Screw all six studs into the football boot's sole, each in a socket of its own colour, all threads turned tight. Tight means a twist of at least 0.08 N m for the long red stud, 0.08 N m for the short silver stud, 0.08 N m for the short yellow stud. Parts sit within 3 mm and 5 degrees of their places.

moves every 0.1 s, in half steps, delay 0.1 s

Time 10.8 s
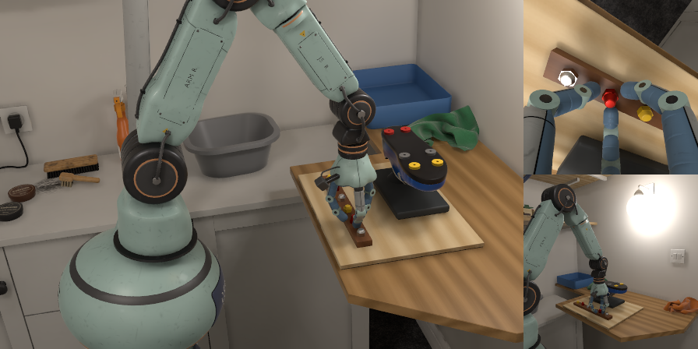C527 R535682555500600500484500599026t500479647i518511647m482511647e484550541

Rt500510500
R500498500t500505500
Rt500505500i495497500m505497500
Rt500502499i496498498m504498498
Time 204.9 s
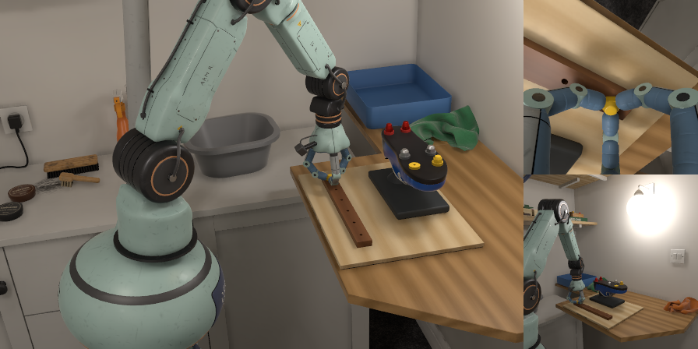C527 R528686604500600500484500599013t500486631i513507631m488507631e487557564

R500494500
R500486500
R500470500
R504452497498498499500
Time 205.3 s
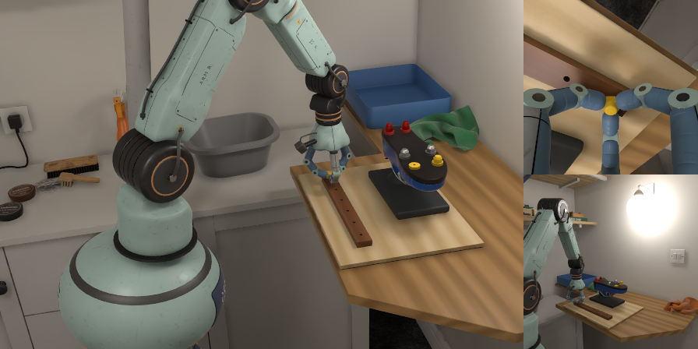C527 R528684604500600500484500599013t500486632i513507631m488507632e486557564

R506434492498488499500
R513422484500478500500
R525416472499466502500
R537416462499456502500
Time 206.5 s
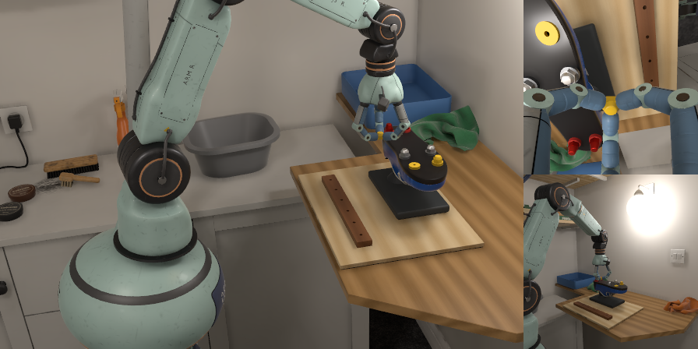C527 R553648577500600501418500557013t500486632i513507631m488507632e480548546

R556506441498452499500
R544510453498454499500m503497498
R530512468498462499500
R519510480500472500500
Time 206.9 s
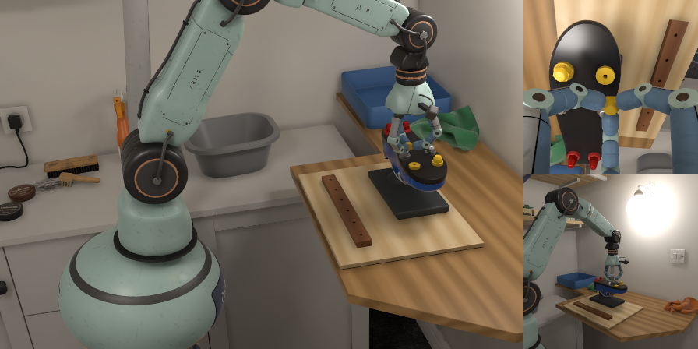C527 R565649563499600500403499524013t500486632i513507631m488507632e488552543

R509504491501484498500
hold
hold
hold
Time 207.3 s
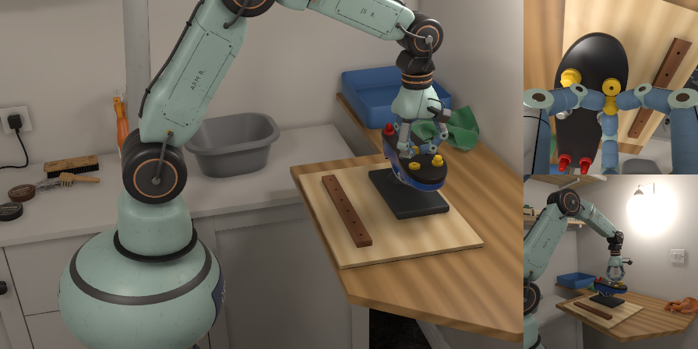C527 R568650560500600500401500510012t500486632i513507631m487506632e490553542

R499510497
R500520496
R500520496
R501516498t500503498i497497498
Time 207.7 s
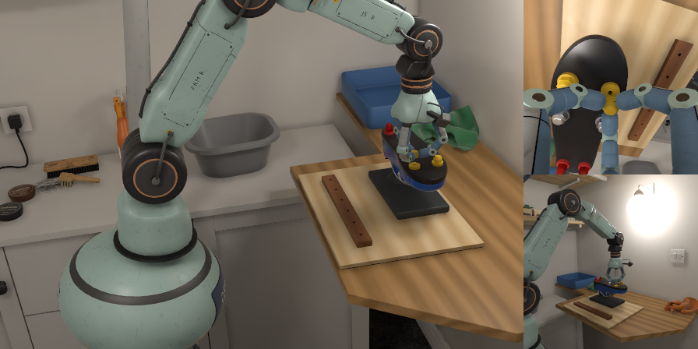C527 R568652560500600500401500511012t500486632i513507631m487506632e490554542

R500512500
R500510500
R500506500
R500504500
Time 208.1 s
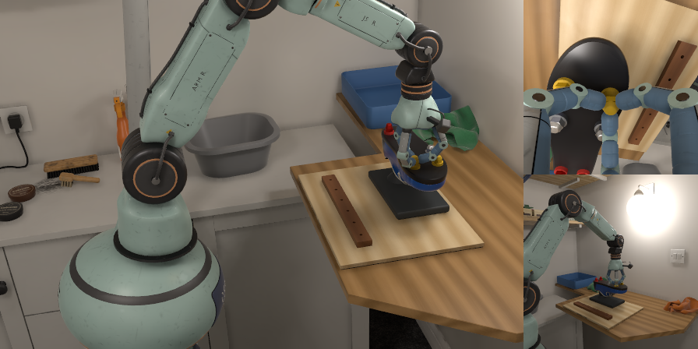C527 R568655559500600500401500511012t500486631i513507631m487506632e491554542

R500504500
R500504500500508500500
R500502500500548500500
R498500499500592500500
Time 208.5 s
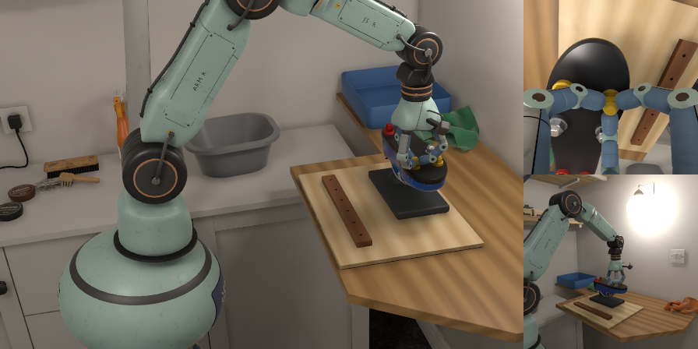C527 R568656560500600500402500518012t500486631i513506631m487506632e491554542

R498500499500614500500
R498500499500616500500
R498500499500618500500
R498500499500616500500
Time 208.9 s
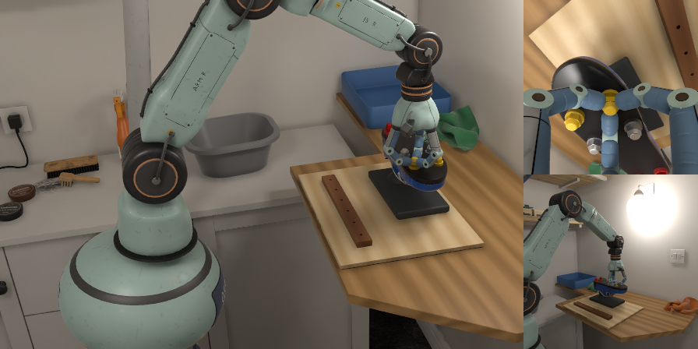C527 R568656560500600500447500585012t500486632i513506631m487506632e491554542

R498500499501618498500
R498500499501616498500
R498500499502616501500
R500500500502618501500
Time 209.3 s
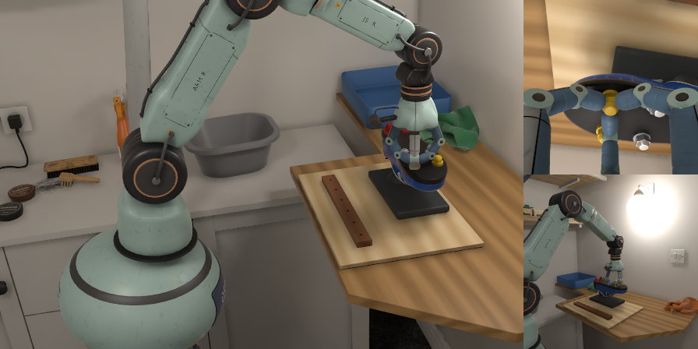C527 R568656560500600500532500595012t500486631i513506631m487506632e491554543

R500500500501616498500
R498500499501616498500
R498500499500616500500
R500500500500616500500
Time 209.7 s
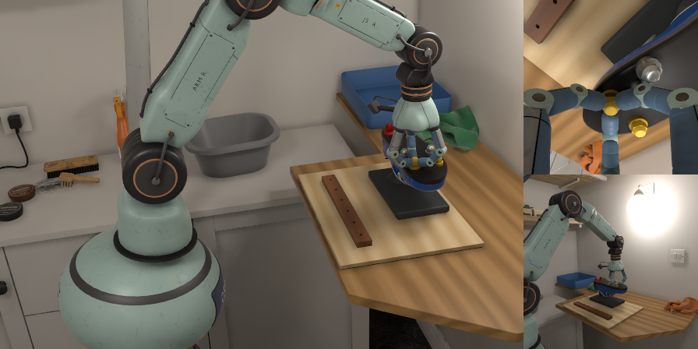C527 R568656559500600500593500536012t500486631i513507631m487507632e491554542

R499500502501616498500
R497500501501618498500
R498500499502614501500i497499499
R500500500502614501500
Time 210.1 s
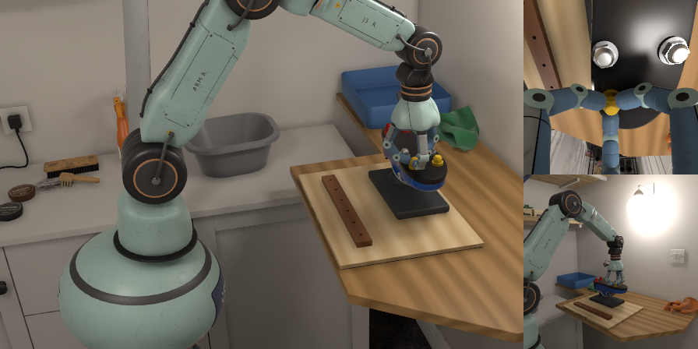C527 R568656560500600500587500451012t500486631i513507631m488507632e491554543

R500500500501616498500
R500500500499618497500
R500500500500616500500
R500500500500616500500
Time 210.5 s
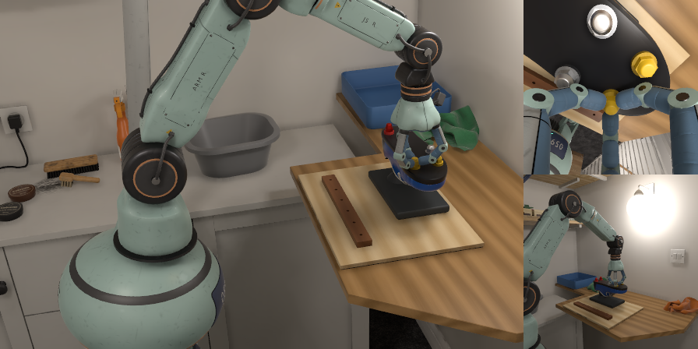C527 R568656560500600500528500404013t500486631i513507632m488507632e491554543

R500500500500616500500
R498498499501608498500
R498494499501568498500
R500492500500522500500
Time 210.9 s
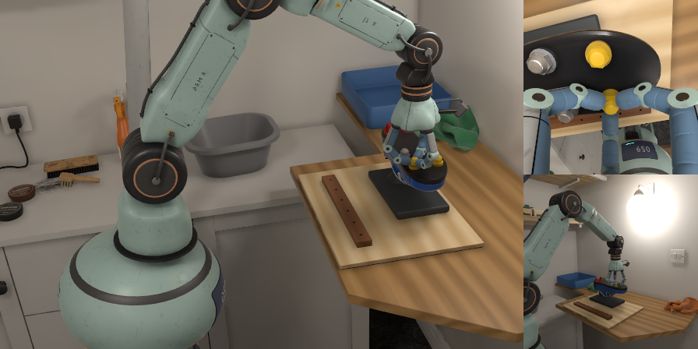C527 R568656560500600500441500419013t500485632i513507632m488506632e491554543

R500492500500504500500
Rt500504498i495498497m504496497
Rt500503499i496499498m503497498
hold
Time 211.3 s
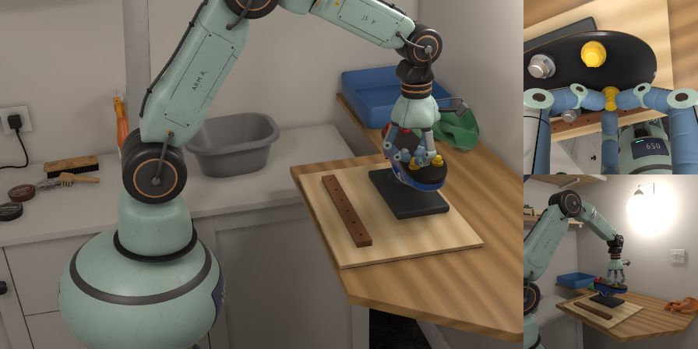C527 R568654560500600500438500422011t500486631i512507632m488505631e491554542

hold
Rt500501499i499499499m501499499
R500498500500492500500t500499500i501500500m499501500
R500498500500452500500t500497500i503501500m497502500
R500498500500408500500t500497500
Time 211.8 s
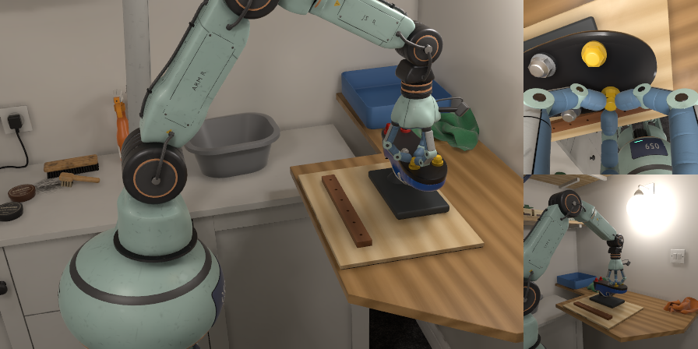C527 R568654560500600500440500420011t500486632i512507632m488505632e491554542

R500500500499388502500
R500500500499384502500t500498501i502501501m499502501
R500500500500384500500i501501501
R500500500500384500500
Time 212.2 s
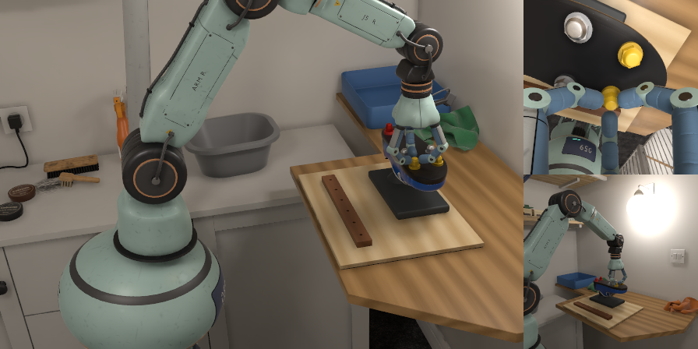C527 R568654560500600500512500401018t500483632i515508632m485507632e491554542

R500500500499384502500m499501500
R500500500499386502500m499501500
R500500500500388500500
R500500500500384500500
